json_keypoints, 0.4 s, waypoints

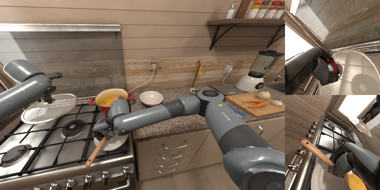R 463 95 56, -3 1 -100, 43 90 0, 15, tips 17 30 123, 25 62 124, 6 61 124, -14 61 120. L 668 364 215, 9 9 -99, -77 -62 -12, 28, tips 17 -22 123, 26 -69 124, 6 -63 123, -14 -62 121. Base. Head -15 34. Camera 137 -22 518, 80 -22 -56, -26 -97 0
{"right": {"points": [466.4, 93.8, 175.7, 455.6, 79.4, 55.8, 470.5, 110.7, 55.7], "thumb": [16.8, 30.4, 123.2], "index": [24.9, 61.9, 124.5], "middle": [5.6, 61.4, 124.2], "ring": [-13.8, 60.8, 120.1]}, "left": {"points": [657.2, 354.2, 333.7, 649.5, 349.6, 211.7, 686.6, 379.3, 217.6], "thumb": [16.7, -21.7, 123.0], "index": [25.5, -68.9, 124.2], "middle": [5.6, -63.3, 123.3], "ring": [-13.9, -61.7, 121.0]}, "base": [0.0, 0.0, 0.000], "head": [-0.263, 0.595]}

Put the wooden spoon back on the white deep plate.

{"right": {"points": [466.2, 92.5, 156.2, 458.3, 85.2, 36.3, 466.9, 103.2, 36.3], "thumb": [19.7, 53.5, 115.2], "index": [23.9, 48.0, 119.6], "middle": [5.6, 54.3, 121.1], "ring": [-13.8, 58.0, 119.1]}, "left": {"points": [688.4, 257.6, 335.8, 685.9, 258.4, 214.7, 714.2, 274.9, 218.7], "thumb": [18.9, -45.7, 117.1], "index": [24.5, -52.8, 120.1], "middle": [5.6, -51.4, 117.4], "ring": [-14.1, -61.6, 121.1]}, "head": [-0.261, 0.595]}
